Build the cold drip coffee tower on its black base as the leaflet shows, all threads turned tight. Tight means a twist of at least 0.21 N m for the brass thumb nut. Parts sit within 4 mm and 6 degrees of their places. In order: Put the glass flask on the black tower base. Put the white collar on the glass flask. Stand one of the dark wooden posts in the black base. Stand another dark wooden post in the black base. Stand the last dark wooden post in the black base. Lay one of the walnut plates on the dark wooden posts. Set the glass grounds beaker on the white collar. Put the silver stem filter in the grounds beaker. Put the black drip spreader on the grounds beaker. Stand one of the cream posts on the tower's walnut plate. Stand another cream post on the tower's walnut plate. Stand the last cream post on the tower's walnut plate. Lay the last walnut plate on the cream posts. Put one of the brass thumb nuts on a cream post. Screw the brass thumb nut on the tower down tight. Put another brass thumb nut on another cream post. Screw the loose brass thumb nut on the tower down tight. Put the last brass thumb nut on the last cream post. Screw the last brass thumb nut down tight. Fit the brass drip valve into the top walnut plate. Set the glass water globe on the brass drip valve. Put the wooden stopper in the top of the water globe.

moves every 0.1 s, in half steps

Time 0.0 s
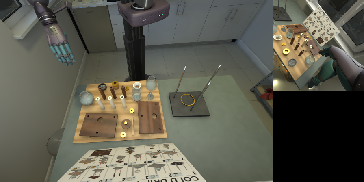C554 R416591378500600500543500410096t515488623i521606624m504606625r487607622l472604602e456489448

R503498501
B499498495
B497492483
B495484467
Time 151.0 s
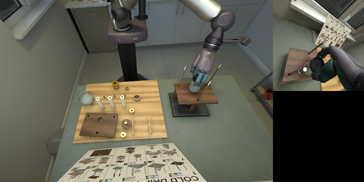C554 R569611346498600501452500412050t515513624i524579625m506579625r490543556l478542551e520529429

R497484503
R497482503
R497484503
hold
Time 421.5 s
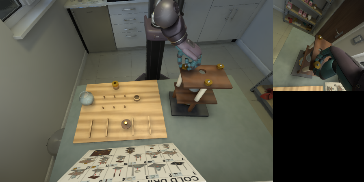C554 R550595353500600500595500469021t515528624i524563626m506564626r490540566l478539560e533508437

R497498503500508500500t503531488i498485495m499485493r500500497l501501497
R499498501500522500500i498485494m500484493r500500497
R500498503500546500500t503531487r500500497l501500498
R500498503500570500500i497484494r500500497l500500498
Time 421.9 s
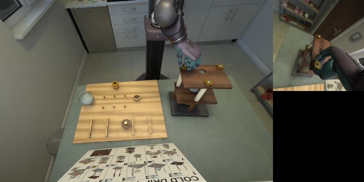C554 R550595353500600500592500460018t514530624i525562625m506563625r490540562l479540556e534506439

R500498503500586500500t505533486m499483492l500500498
R500498503500594500500r500501497l500500498
R501496501499596499500t506534485i496484494l500501498
R501496501500598500500t507538482i496482493m499480491r500501498l500501498
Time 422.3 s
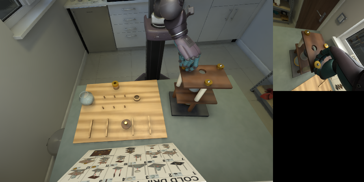C554 R550595353500600501563501422017t514530624i525562625m507563625r490541558l478540553e539502449

R500496500500596500500t508542478i495480491m498478489r500501498l500501498
R500496500499594501500i495479491
R500496503499590501500r500501499l500501499
R499496501497588500500i497480492r500501499
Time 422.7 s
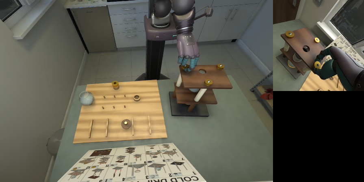C554 R550595352500600501516501401018t514529624i523561625m511563625r490542556l478541551e547500456

R499498501499586499500e593510515
R499498501497578500500
R500498503499568501500t509543477m494477488
R500498503500548503500
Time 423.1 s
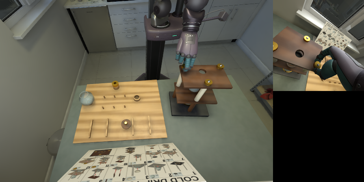C554 R550595352501600500473500404018t513529624i523561625m511563625r490543556l478542551e560502458

hold
Rt511543477m494476487
hold
hold
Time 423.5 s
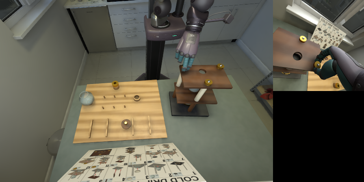C554 R550595353500600500462500408018t515530624i523562625m508563625r490543556l478542551e565503458

hold
R499500501500526500500t508542478i498479491m497477488
R499498501500546500500
R501498501500546500500
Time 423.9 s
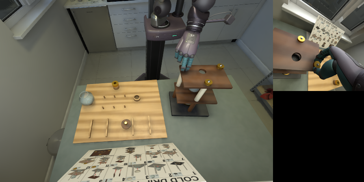C554 R550595353500600500453500412017t517530624i526560625m509563625r490543556l478542551e569504457

R501498501500530500500i494482492
hold
hold
hold
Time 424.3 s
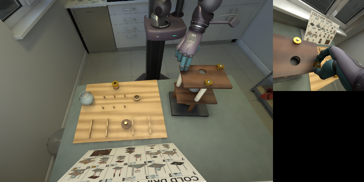C554 R550595353500600500442500418017t517530624i523561625m508563625r490543556l478542551e574506457

hold
R500498503500518500500
R500498503500534500500
R500498503500534500500
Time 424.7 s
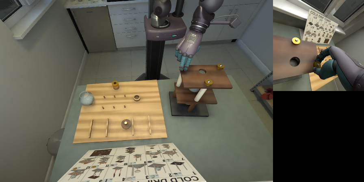C554 R550595353500600500437500422017t517530624i523562625m508563625r490543556l478542551e576508456

hold
hold
hold
hold
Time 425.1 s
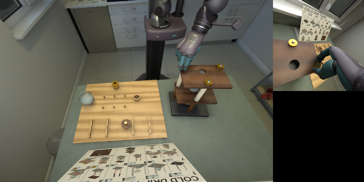C554 R550595352500600500430500428017t516530624i523562625m508563625r490543556l478542551e579509456

R499498501500518500500
R499498501500532500500
R499498501500532500500
R500498503500522500500
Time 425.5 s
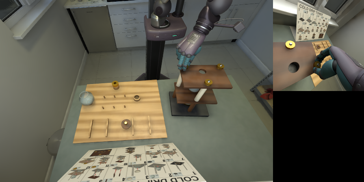C554 R550595352500600500422500437017t516530624i523561625m508563625r490543556l478542551e583512454

hold
hold
hold
hold
R499498501500518500500
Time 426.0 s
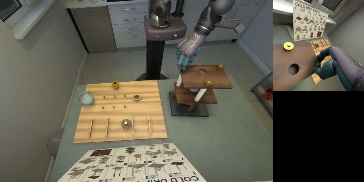C554 R550595352500600500420500440017t516530624i523562625m508563625r490543556l478542551e584513454

R499498501500532500500
R499498501500532500500
hold
hold
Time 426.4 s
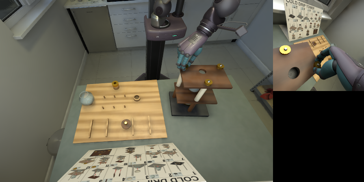C554 R550595352499600500412499452017t515530624i523562625m508564625r490543556l478542551e588516452

Rt508542478i498481492m497475487
hold
Rm498476488
R499498501499512499500m502481491
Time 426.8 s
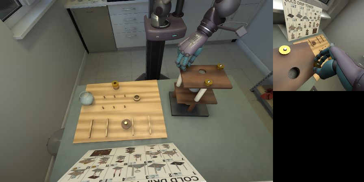C554 R550595353499600500412500453015t516531624i525561625m504561625r490543556l478542551e588516451

R499498499499528499500
R500498497499534499500m499479489
hold
hold
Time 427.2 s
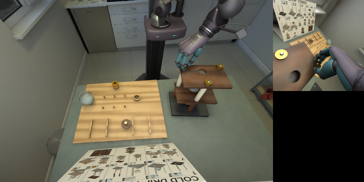C554 R550595353500600500406500466016t514531624i526561625m506563626r490543556l478542551e591519449

hold
hold
hold
R497498500500518500500
R497498500500532500500
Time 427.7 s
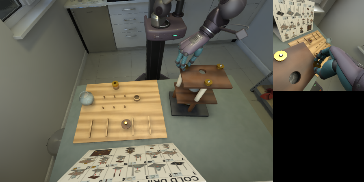C554 R550595353500600500405500469016t514531624i526561625m506563626r490543556l478542551e591520448

R497498500500534500500
R497498500t512541478m499477488
hold
hold
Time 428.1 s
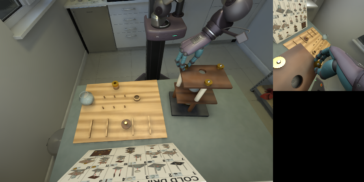C554 R551595352499600500402499483015t511532623i526560625m504563625r490543556l478542551e593523445

hold
R496498501500520497500
R496498501500534497500
R496498501500534500500t515540478i494481492m501478489
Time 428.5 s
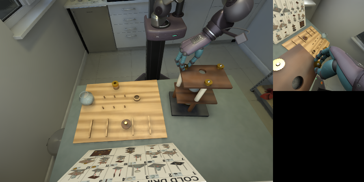C554 R551595352500600500401500489015t511532623i526560625m504563625r490543556l478542551e594524443

R497498503500522500500
Rm499477488
Rt516541477i495480491m496476487
hold
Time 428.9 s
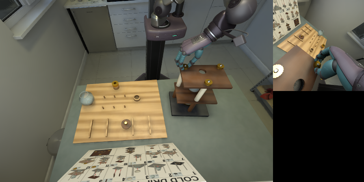C554 R550595352500600500400500498016t512531623i525561625m507563625r490543556l478542551e594526441

hold
R496498501500518500500
R497498500500534500500t517541477
R497498500500534500500
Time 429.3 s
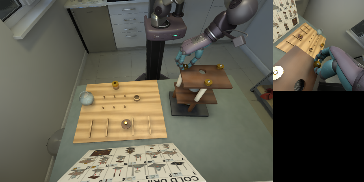C554 R551595353500600500400500505016t512531623i527561625m507563625r490543556l478542551e595528440

hold
hold
hold
Ri494479490
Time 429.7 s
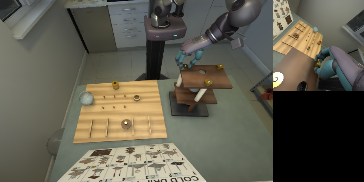C554 R551595353499600500401499514016t513531623i527561625m507563625r490543556l478542551e595529438

hold
hold
R496498499499520499500
R496498499499534499500
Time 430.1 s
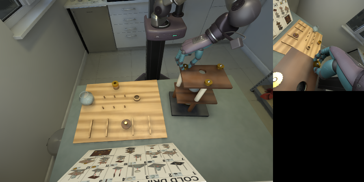C554 R551596353500600500401500516014t515531623i530559624m507563625r490543556l478542551e595530437

R496498499500534500500t516541476i490480490
hold
hold
Rt512541477i497477490m499478488
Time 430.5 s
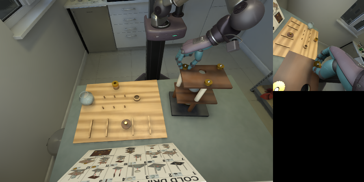C554 R550596352500600500404499529017t519531624i522564625m505562625r490543556l478542551e595532433

hold
hold
Rt507540478i493476489
R496498496499510499500
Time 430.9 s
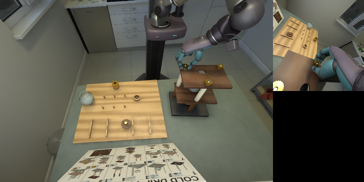C554 R551596353500600500404499530016t521531624i526563625m507562625r490543556l478542551e595532433

R497498497499528499500
R499498499499534499500
R497498497500528500500t506541478i500475490m498480490
hold
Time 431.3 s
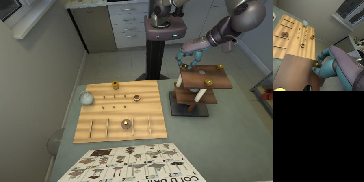C554 R551596353500600500409500542017t519530624i521564625m507561625r490543556l478542551e594534430

hold
hold
Rt507541478
hold
hold
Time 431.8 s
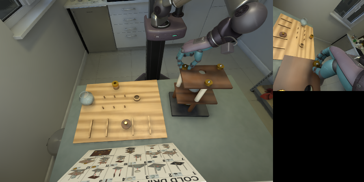C554 R551595353500600501410499544017t519530624i523564625m506561625r490543556l478542551e593535429

R496496499499490499500t505532487i497480493m499485493
R496496499499474499500t502512497i499493498m500495498
R497494500499448499500t500499500i500501500m500501500
R497494500499424499500t500497500i501503500m500503500
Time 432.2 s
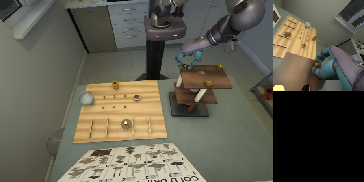C554 R550595353500600500405500530021t519528624i523566626m506562625r490543556l478542551e594533432

R499492499499402501500t500496499i500505500m500505500
R500494500499388501500t498493500i500507500m500508500r500500503l501498502
R500496503499380501500t497495500i500503500m501507500r500499504l500499503
R500498506500378500500t497498501m500504500r500498507l501498506
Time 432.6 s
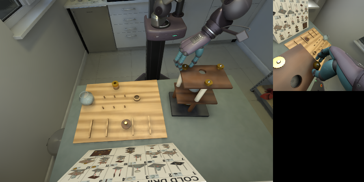C554 R550594352500600500402500480034t518523624i523572626m506570625r490542558l478540553e592521446

R500500506500382500500i500498500m500501500r500499504l500500504
R499502504499388501500t499501500m500499500r500500503l500500502
R500504503499406501500t499501500r500500502l500500502
R500504503497426500500
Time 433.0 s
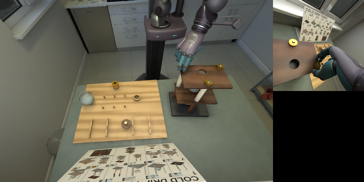C554 R550595352500600501436500423032t515523624i523570626m506571625r490541564l478540558e578509455

R500502503497454500500r500500502
Rr500500502l501500501
hold
R497498503500498500500r500499501
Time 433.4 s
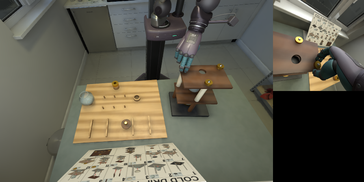C554 R551595352500600500448500415032t515523625i523570626m506571625r490541566l479540559e571505457

Rl500499501
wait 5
R494498503
hold
hold
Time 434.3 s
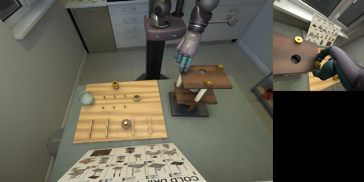C554 R550595352500600500448500415032t515523625i523570626m506571625r490540566l479539560e571505457

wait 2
Rt500505500i500494500m500495500
hold
Rt500505500i500494500m500495500
Rt500505500i500494500m500495500
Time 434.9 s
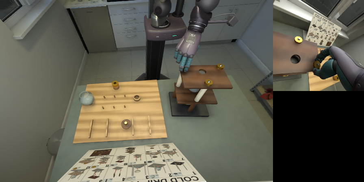C554 R550595352500600500448500415023t515527625i524565626m506565625r490540566l479539560e571505457

Rt499500500i500499500m500495500
Rt500502499i500497499m500499499
Rt502519494i499489496m499493496r500500498l500501498
Rt504534486i497481493m499485493r500500497l501500497
Rt505539482i496478492m499482492r500500497l501500497
Rt505538482i496478491r500500497l501500497
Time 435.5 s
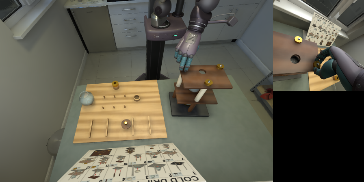C554 R550595352500600500448500415018t515530624i523564626m506562625r490540564l479539557e571505457

R499498501500512500500t506538482i497477491m499483492r500500497
R497498503500536500500r500500497l500500498
R499498501500556500500r500500497l500500498
R499498501500570500500e588550475
